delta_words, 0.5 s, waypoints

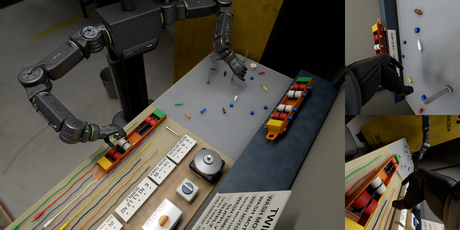R -207 777 463, 44 88 -19, 63 -14 76, 31, tips 13 10 105, 13 69 106, 5 37 62, -8 33 55, -18 32 50. L 368 794 879, 61 75 25, -30 -7 95, 33, tips 13 -8 105, 13 -71 105, 5 -36 62, -9 -34 55, -18 -33 50. Base. Camera 1748, 1 79 61, 100 -1 0

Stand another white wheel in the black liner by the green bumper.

R right 0 tipaway 0t500499500i500500500m500500500r500500499l500500500 L right 93 down 47 away 145 tipnear 2 ccw 18 tipright 5 close 1t500500500i500500500m500500500l500500500 B500500500
